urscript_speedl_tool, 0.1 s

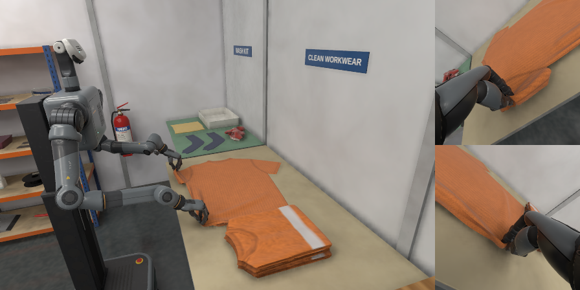R -123 765 992, 19 98 5, 94 -20 27, 0, tips 7 43 122, 23 46 123, 6 59 128, -13 48 121. L -298 735 1448, 0 100 0, -96 0 -26, 0, tips 15 -40 124, 24 -53 125, 6 -52 125, -13 -48 121. Base. Camera 791, -2 38 92, 100 6 0

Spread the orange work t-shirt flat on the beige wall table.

speedl(in_tool([0.003, -0.031, -0.002, 0.00, 0.00, 0.00]), a=5) # right
rq_move(255) # right
set_thumb([0.000, 0.000, 0.000]) # right
set_index([0.000, 0.000, 0.000]) # right
set_middle([0.000, 0.000, 0.000]) # right
set_ring([0.000, 0.000, 0.000]) # right
speedl(in_tool([0.000, 0.000, 0.000, 0.00, 0.00, 0.00]), a=5) # left
rq_move(255) # left
set_thumb([0.000, 0.000, 0.000]) # left
set_index([0.000, 0.000, 0.000]) # left
set_middle([0.000, 0.000, 0.000]) # left
set_ring([0.000, 0.000, 0.000]) # left
set_base([0.000, 0.000, 0.00])
